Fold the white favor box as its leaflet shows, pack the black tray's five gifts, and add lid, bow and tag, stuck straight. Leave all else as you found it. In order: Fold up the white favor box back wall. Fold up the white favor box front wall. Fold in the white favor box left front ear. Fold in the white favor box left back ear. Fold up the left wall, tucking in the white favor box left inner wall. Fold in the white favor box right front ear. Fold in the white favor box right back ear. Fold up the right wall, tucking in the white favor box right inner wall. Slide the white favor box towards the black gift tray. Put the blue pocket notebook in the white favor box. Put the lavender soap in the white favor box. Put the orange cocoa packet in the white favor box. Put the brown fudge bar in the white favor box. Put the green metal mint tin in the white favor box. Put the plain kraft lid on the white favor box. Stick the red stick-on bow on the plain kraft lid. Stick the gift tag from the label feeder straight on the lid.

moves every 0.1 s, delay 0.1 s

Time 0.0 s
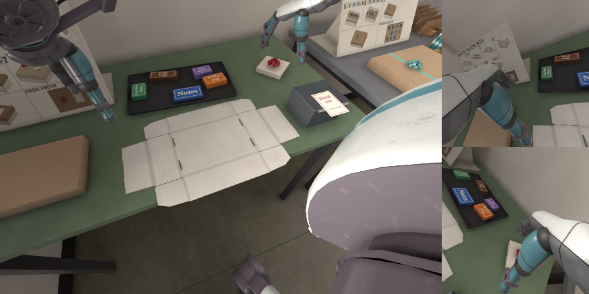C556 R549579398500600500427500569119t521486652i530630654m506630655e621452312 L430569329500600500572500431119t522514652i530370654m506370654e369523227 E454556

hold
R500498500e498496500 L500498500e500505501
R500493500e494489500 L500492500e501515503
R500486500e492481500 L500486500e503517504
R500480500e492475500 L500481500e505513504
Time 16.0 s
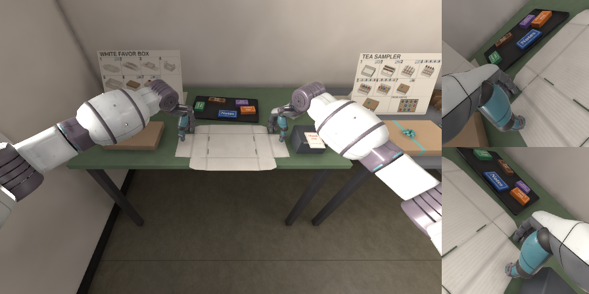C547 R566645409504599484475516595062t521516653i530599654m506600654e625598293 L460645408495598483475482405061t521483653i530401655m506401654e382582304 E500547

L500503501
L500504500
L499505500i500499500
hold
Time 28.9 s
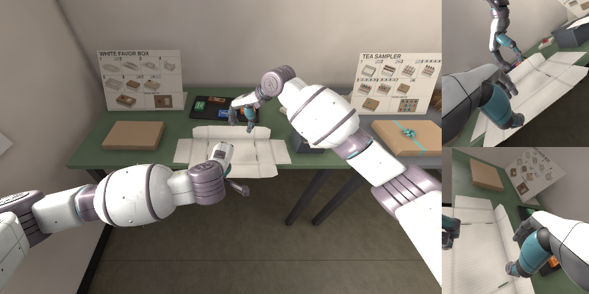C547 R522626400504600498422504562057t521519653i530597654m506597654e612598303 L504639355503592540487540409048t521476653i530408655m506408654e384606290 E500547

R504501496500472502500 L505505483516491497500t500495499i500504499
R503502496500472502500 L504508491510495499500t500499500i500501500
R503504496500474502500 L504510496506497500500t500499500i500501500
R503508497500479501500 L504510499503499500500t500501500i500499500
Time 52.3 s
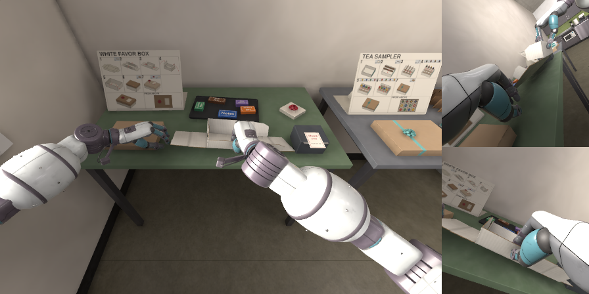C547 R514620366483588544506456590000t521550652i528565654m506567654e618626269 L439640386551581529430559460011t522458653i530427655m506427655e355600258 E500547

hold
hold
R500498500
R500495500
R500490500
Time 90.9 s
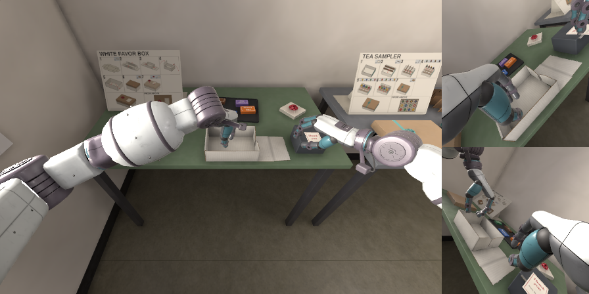C547 R575616368465584542448445566021t521538653i530578654m506579654e667577234 L507624374502600503472503404024t521464653i530420654m506419655e392593305 E500547

R517503486504495503500e499510476 L514505489501482501500
R514503487504495503500e495520477 L513506490501484501500
R512502490503496503500e492526479 L510505492501487501500
R508503494 L506504495500493501500
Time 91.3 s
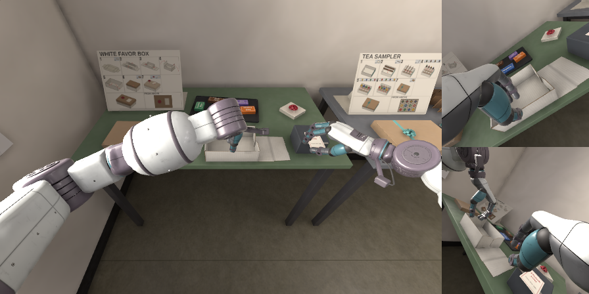C547 R581617362458579544446439558021t521538653i530578654m506579654e667580224 L513625370502600505497505400024t521464653i530420654m506419655e402599307 E500547

hold
R500500500500500500500
hold
hold
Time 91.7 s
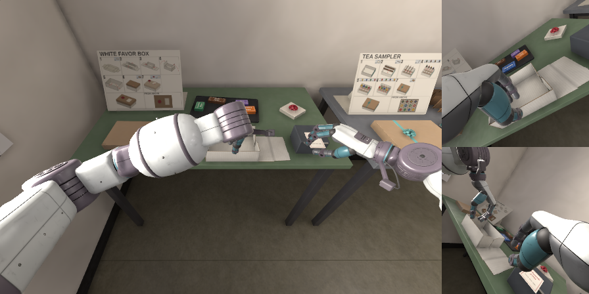C547 R582617361457578545446438557021t521538653i530578654m506579654e666584221 L514626370501600505501505400024t521464653i530420654m506419655e405600308 E500547

L501504500
L501508500
L501515500500499501500
L501521500
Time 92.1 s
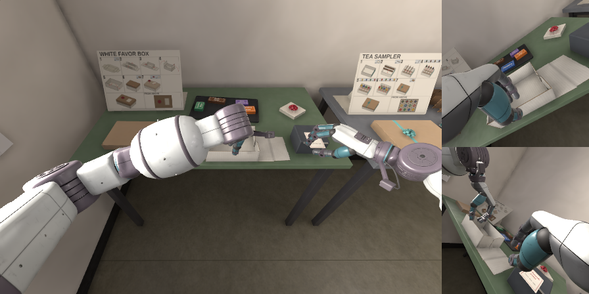C547 R582617361457578545446438557021t521538653i530578654m506579654e665584221 L514628370500600505501505400024t521464653i530420654m506419655e405601308 E500547

L502524500
L502523500e501507495
L501517500500499500500e500504497
L500510500
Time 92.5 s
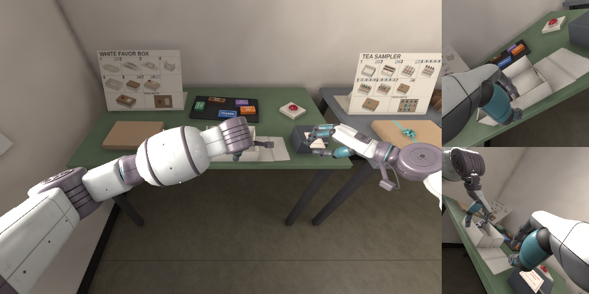C547 R582617361457579545446438557021t521538653i530578654m506579654e666584221 L515638370499600505502505400024t521464653i530420654m506419655e406605305 E500547

L501505500
hold
hold
Lt500499500i500501500m500502500
Lt500496500i500504500m500505500
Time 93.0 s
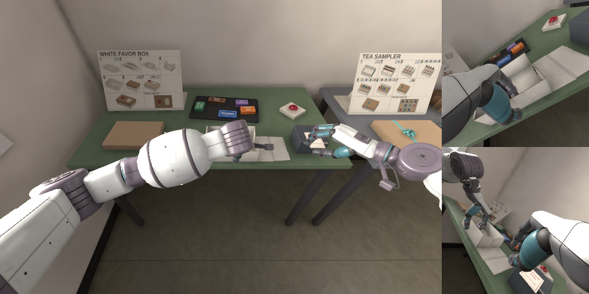C547 R582617361457578545446438557021t521538653i530578654m506579654e665584221 L515640370499600505503505400024t521464653i530420654m506420655e407605305 E500547

Lm500505500
Lt500496500i500504500m500506499
Lt500497500i500504500m500506499
Lt500497500i500504500m500505500
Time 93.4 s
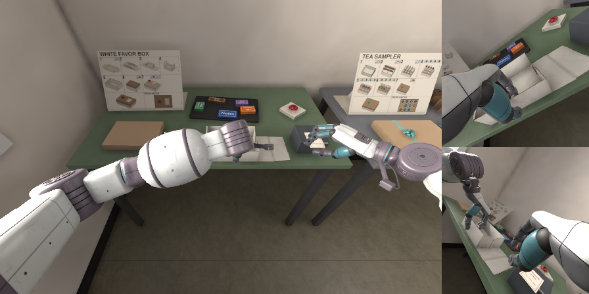C547 R582617361457578545446438557021t521538653i530578654m506579654e666584221 L515640370499600505503505400014t522460653i530424654m506426654e407606305 E500547

Lt500497500i500505500m500504500
Lt500497500i500505500m500504500
Lt500497500i500505500m500505500
Lt500496500i500505500m500504500
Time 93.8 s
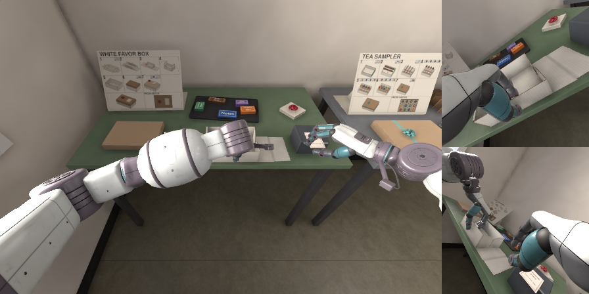C547 R582617361457578544446438557021t521538653i530578654m506579654e666584221 L515640370499600505503505400005t522456653i530430655m506432654e407606305 E500547

Li500505500m500503500
Lt499501500i500502500m499500500
Lt501489496i500507497m500504498
Lt502476491i499514493m501508496
R499501501t500502500i500499500m500498500 L499500500t504467485i499520490m501511494
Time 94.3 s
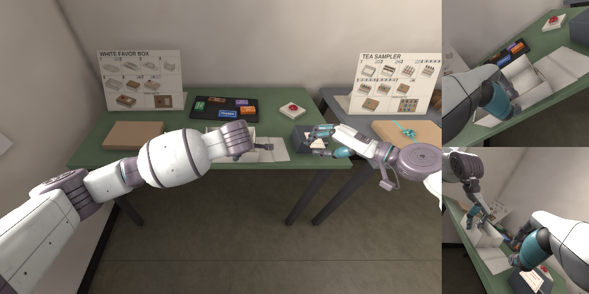C547 R582617361457578545446438557021t521538653i530578654m506579654e666584221 L515640370499600505503505400000t522454653i530435654m506434654e407605305 E500547

R499504501t500505500i500496500m500495500 L498498499502502498500t504469486
R499509500 L496495499504504496500m500512494
R498517499500500499500t500501500i501500500m500499500 L491491500505507494500i503520491
R497524500499501498500t501507498i500496499m500498499 L488487500505510492500m501511495
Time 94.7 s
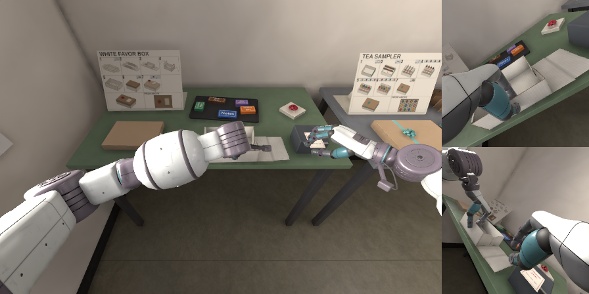C547 R582619361457578544446438557013t521542653i529575654m506575654e665586221 L514639370502600508500508400000t520451652i525435653m505436654e403606303 E500547

R496528501t500501500i500499500m500499500 L486488501502512491500
R496529501499501499500t500502500m500499500e494513502 L485490503500514491500
R496530500499501499500t501507498i500495499m500497499 L486492503498514491500
R497526500499501498500t500499500i500500501m500499500 L487491503498513491500i504521490m502510495e470486488
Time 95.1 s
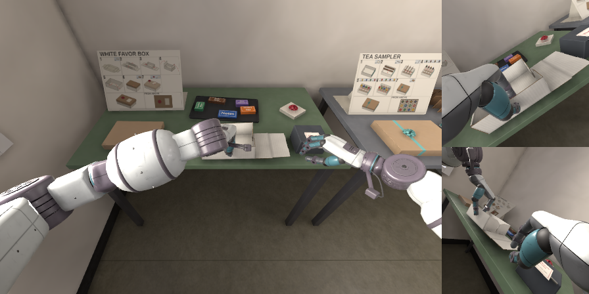C547 R581631362459580544445440558009t521544653i530574654m506574654e662592221 L509634370515598510484513402000t520451652i525435654m505436654e389603297 E500547

R498520500i500500501 L490493503499509493500e478488491
R499512500m500501501 L493495502500506495500
L497498501
hold
